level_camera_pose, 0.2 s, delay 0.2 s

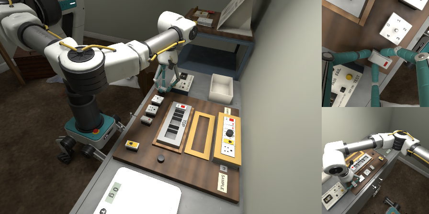R 48 488 645, 0 100 0, -93 0 37, 22, tips 0 -16 199, 16 8 199, -16 9 199. Camera 560, 4 69 73, 100 -6 0
R512622411500600500407500537022t500500500i500500500m500500500

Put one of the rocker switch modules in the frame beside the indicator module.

R514614406496600499408496461007t500504499i493496497m507496497
